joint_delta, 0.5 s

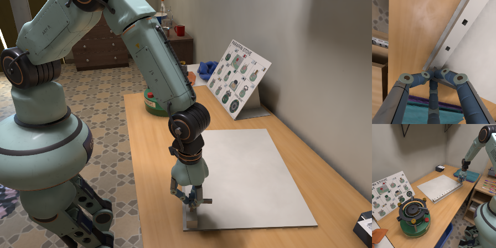R joints 43 45 99 6 33 -34, 375 -360 83, 0 0 -100, 97 -23 0, 3, tips 0 -8 145, 8 4 145, -10 4 145. Torso joints 314. Base. Camera 239 -846 644, 21 82 -53, 97 -26 -1

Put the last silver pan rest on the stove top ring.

R444380588486524633513t500519487i473486478m528487478 B500500500
